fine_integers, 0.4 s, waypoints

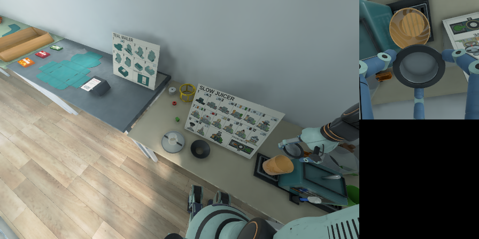R 320 -217 954, 0 0 -100, 84 54 0, 78, tips 0 -47 146, 41 23 146, -41 24 146. Base. Camera 42 226 1462, 52 12 -85, 23 -97 0
31998,-21743,95374,15061,27568,12,7834,0,-4694,14648,4088,2332,14634,-4123,2360,14637,0,0,0

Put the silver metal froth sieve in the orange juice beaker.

27371,-19732,94358,16337,26964,-36,6352,0,-3866,14528,2983,1766,14459,-3033,1719,14468,2,0,0
